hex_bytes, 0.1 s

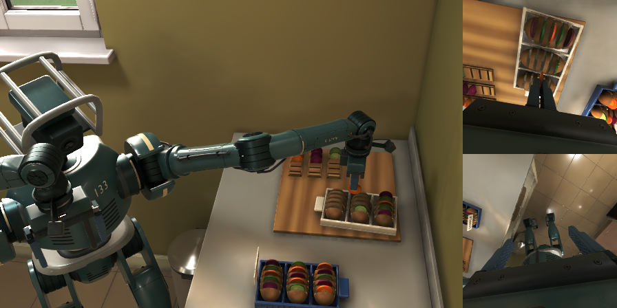R -364 759 701, 0 100 0, -86 0 -50, 110. L 281 1009 1122, 0 100 2, -24 2 -97, 4. Base. Camera 1136, -4 62 79, 100 7 0

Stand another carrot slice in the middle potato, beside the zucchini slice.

80080080080080080000083C83484C8067F7819F4A800800800
